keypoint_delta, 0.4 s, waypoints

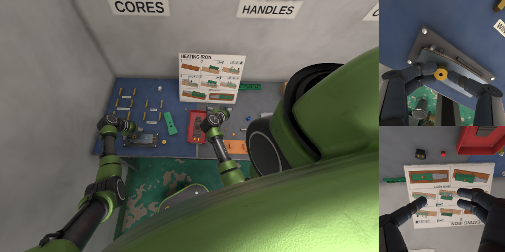R 166 794 531, 0 57 82, -100 3 -2, 53, tips 0 -36 133, 12 35 134, -12 35 134. L -328 897 375, -4 100 -2, 90 5 44, 17, tips 0 17 130, 12 -16 131, -12 -17 131. Base. Head -28 63. Camera 945, 0 89 45, 100 0 0

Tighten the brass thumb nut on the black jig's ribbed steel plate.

R500500500504500500495500500t500499500i500499500m500500499 L499501497486498489512500521t500486491i500510495m500510495 B500500500
